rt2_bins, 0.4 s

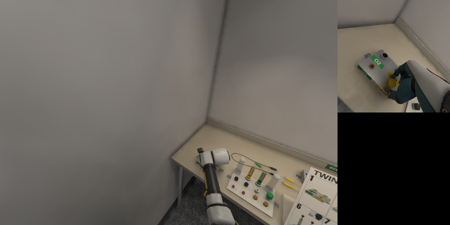R 631 -198 52, 0 0 -100, 94 -33 0, 17, tips 13 25 124, 17 71 126, 7 44 70, -10 41 62, -22 41 56. Base. Camera 83 10 719, 86 12 -49, 14 -99 0

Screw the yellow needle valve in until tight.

0 128 128 128 128 128 128 251 122 137 127 135 119 127 128 128 128 128 128 128 128 128 128 128 128 128
